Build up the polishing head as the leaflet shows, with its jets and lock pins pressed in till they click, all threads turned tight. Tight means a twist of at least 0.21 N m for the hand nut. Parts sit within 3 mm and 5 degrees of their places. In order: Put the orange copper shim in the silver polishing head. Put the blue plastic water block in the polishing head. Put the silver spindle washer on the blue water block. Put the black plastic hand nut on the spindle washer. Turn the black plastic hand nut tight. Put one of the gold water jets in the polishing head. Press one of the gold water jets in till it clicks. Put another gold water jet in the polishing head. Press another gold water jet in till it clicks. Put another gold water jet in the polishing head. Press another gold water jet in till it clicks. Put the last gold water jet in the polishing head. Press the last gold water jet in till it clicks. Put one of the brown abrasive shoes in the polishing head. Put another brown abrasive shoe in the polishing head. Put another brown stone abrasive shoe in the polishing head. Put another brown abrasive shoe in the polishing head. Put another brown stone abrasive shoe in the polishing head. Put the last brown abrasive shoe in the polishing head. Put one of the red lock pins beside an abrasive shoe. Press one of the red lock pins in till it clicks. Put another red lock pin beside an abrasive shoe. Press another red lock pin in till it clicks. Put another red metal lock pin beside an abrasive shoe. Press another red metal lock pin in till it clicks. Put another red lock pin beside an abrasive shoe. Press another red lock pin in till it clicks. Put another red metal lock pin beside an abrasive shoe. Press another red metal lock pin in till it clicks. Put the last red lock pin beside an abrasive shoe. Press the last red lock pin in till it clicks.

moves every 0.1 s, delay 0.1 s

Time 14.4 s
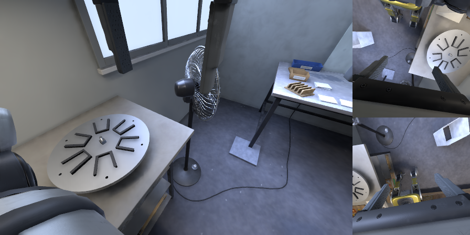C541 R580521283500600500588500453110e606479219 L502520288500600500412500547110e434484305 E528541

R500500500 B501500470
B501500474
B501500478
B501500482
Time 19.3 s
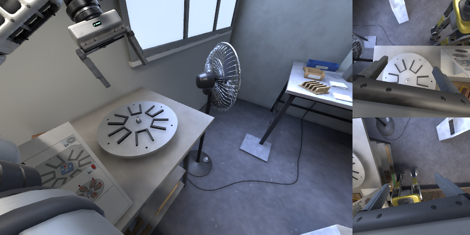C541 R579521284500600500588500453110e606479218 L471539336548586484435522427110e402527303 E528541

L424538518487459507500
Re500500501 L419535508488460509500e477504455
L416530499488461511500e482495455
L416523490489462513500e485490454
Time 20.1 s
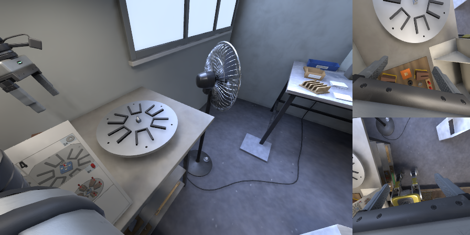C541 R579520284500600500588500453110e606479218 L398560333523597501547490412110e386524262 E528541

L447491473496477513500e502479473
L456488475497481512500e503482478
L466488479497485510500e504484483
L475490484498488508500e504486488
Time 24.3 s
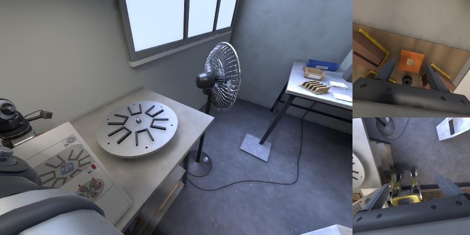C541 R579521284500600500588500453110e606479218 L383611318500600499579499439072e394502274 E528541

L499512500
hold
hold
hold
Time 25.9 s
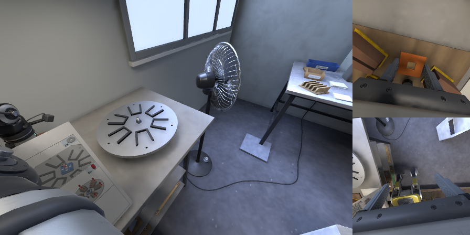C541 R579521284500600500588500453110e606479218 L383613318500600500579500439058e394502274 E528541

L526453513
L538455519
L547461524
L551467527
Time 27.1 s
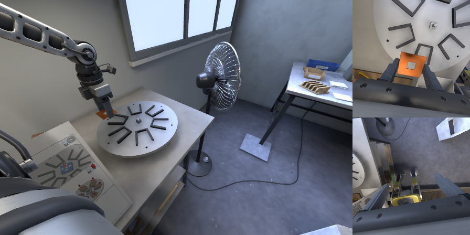C541 R579521284500600500588500453110e606479218 L442583350499600499579500439058e415489296 E528541

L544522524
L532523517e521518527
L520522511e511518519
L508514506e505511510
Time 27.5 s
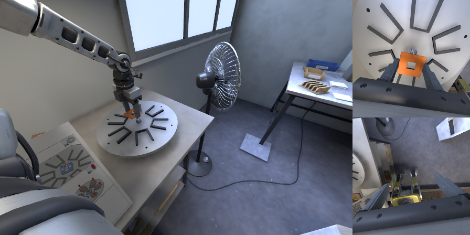C541 R579521284500600500588500453110e606479218 L461592359500600499580500440058e428495311 E528541

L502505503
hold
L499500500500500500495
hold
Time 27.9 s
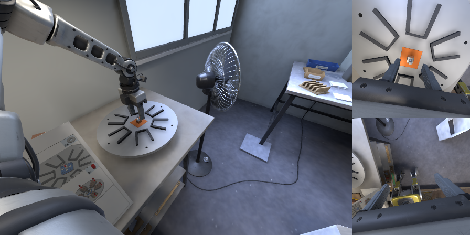C541 R579521284500600500588500453110e606479218 L463596361500600500580500439053e430498314 E528541

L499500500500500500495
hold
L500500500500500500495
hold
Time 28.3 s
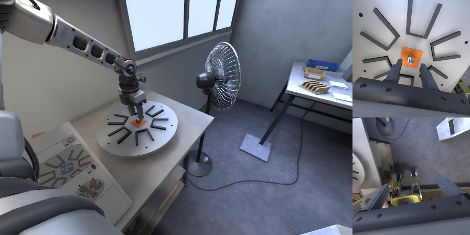C541 R579521284500600500588500453110e606479218 L463596361500600500580500440038e430498314 E528541

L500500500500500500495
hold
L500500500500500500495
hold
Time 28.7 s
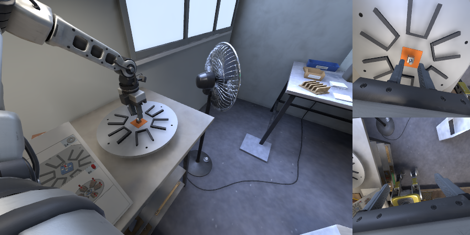C541 R579521284500600500588500453110e606479218 L463596361500600500580500440028e430498314 E528541

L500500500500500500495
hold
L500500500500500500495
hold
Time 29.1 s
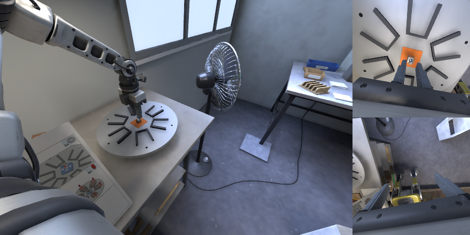C541 R579521284500600500588500453110e606479218 L463596361500600500580500440024e430498314 E528541

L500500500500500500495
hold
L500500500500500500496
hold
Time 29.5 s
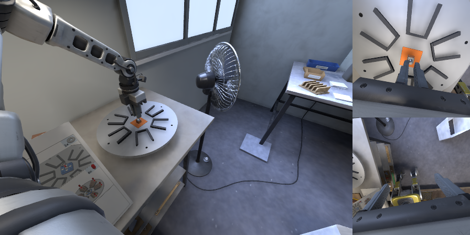C541 R579521284500600500588500453110e606479218 L463596361500600500580500440014e430498314 E528541

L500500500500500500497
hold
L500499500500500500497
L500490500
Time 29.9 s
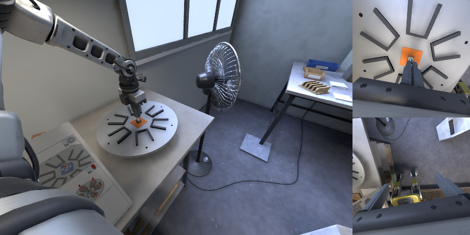C541 R579521284500600500588500453110e606479218 L463596361500600500580500440000e430498314 E528541

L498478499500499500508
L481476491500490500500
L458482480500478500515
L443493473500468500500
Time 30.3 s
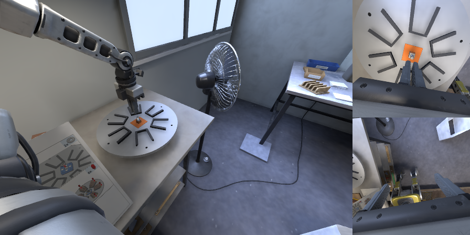C541 R579521284500600500588500453110e606479218 L457588358500600500586500449015e421493305 E528541

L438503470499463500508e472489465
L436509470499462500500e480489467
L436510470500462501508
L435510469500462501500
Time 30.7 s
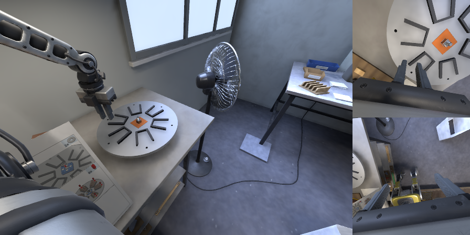C541 R579521284500600500588500453110e606479218 L434589347501600500600499493023e413489294 E528541

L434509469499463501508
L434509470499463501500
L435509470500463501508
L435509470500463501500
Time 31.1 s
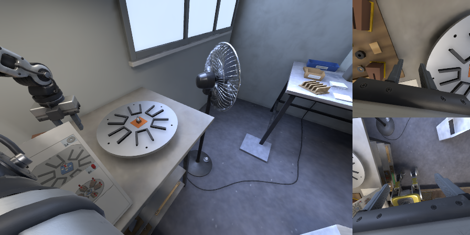C541 R579521284500600500588500453110e606479218 L406593333501600500588499548039e408487282 E528541

L435509470499463501508
L435510470499463501500
L435510470500463501508
L435510470500463501500
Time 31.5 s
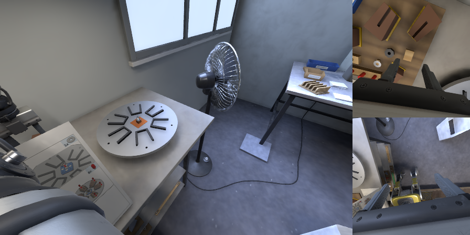C541 R579521284500600500588500453110e606479218 L374598318500600500542500591063e401492276 E528541

L435510469499464501509
L436511469499462500500
L437512470500460500500
L449517476500469501500
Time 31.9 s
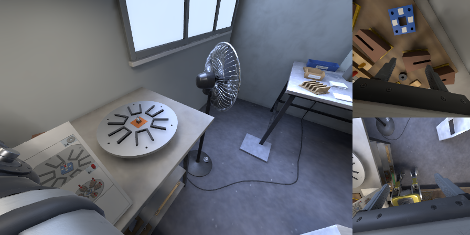C541 R579521284500600500588500453110e606479218 L349602306501600500493500600072e395501275 E528541

L465521484500483501500
L482516492499493501500
L493507498499498501503
hold
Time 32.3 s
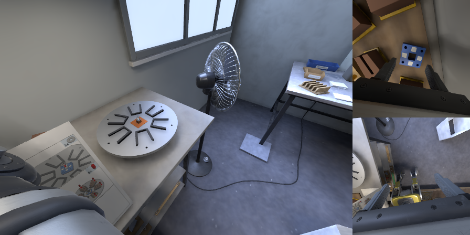C541 R579521284500600500588500453110e606479218 L333609299501600500462500593072e390516277 E528541

hold
hold
hold
hold
L501507499
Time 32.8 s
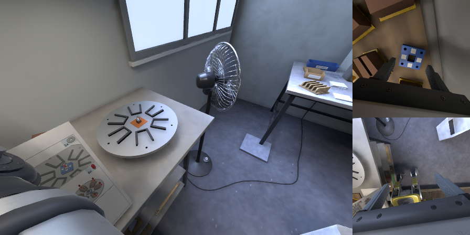C541 R579521284500600500588500453110e606479218 L333609299500600500462500592075e390516278 E528541

L501514498
L501517499
L499513500
L500508501
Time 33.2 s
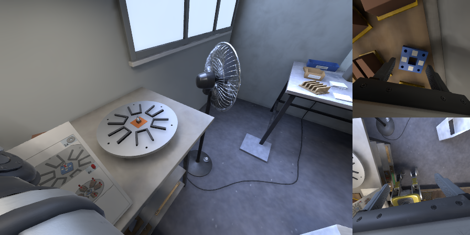C541 R579521284500600500588500453110e606479218 L333614298500600500462500592075e390519278 E528541

L500503500500500500460
L500501499500500500460
L500500500500500500460
L500500500500500500490
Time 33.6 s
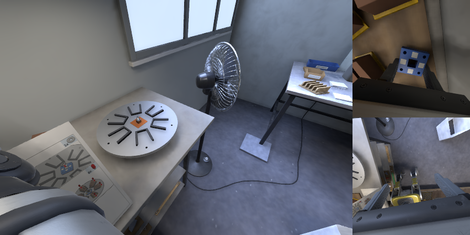C541 R579521284500600500588500453110e606479218 L333616298500600500462500592057e390521279 E528541

L500498500500500500490
L500488500500500500490
L503477501500501500500
L517468507500503500500
L535466516500506500500
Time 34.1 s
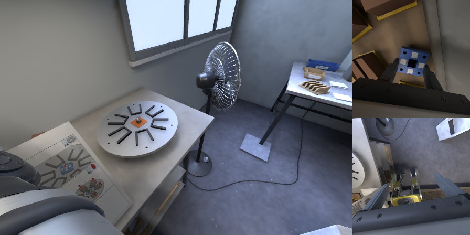C541 R579521284500600500588500453110e606479218 L333611299500600500462500593057e390517278 E528541

L550474524500511500500
L558485527500514499500
L561492528500515499500
L562493528501515499500e519475506
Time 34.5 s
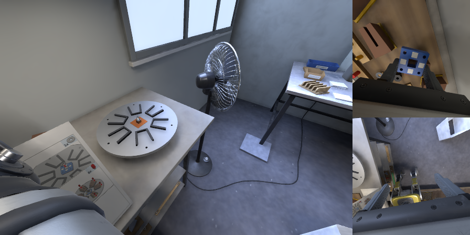C541 R579521284500600500588500453110e606479218 L353600308499600499477500597057e398498277 E528541

L562494529501514499500e519479508
L562494529500513499500e520482513
L561494528500513499500
L561494528500514500500
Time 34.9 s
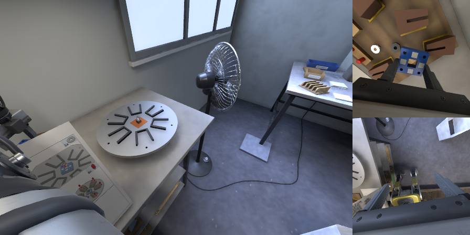C541 R579521284500600500588500453110e606479218 L380597320500600500498500600057e407488282 E528541

L561494528500514500500
L561494529500514499500
L561494529500514499500e521495517
L562494528500514499500e513500513
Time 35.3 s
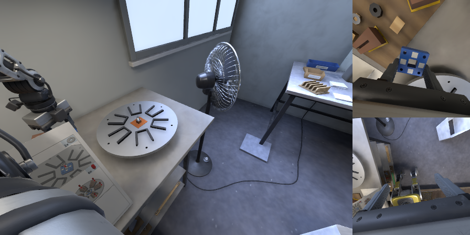C541 R579521284500600500588500453110e606479218 L407595333499600500520501598057e418483291 E528541

L562493528501513499500e504506512
L561493528501513499500e498513514
L561493529500514499500e499517519
L560494529500514499500e504520523
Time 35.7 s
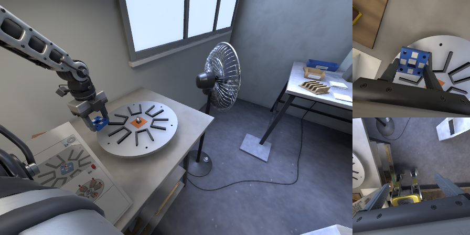C541 R579521284500600500588500453110e606479218 L434592345499600500539501592057e422485298 E528541

L557496528501514499500e513517526
L551499525501514499500e516517525
L539506518501509499500e516516522
L525512511e512515517
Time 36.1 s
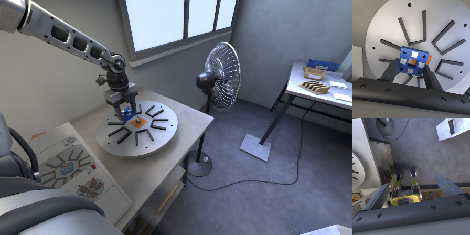C541 R579521284500600500588500453110e606479218 L460591358499600500560501580057e429494311 E528541

L512510506500501499500e504511510
Le497508503
hold
L500500500
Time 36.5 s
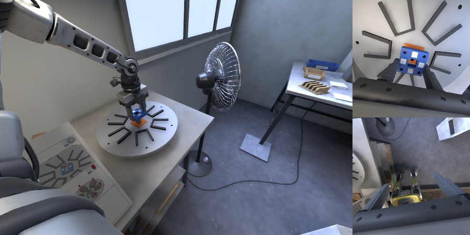C541 R579521284500600500588500453110e606479218 L465595360500600500561500579057e430498313 E528541

hold
hold
L500507500
L501514499
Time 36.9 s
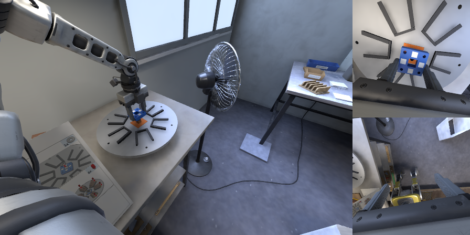C541 R579521284500600500588500453110e606479218 L465595360500600500561500580057e429498313 E528541

L501516500501500500500
L500514500
L500508499
L500503500
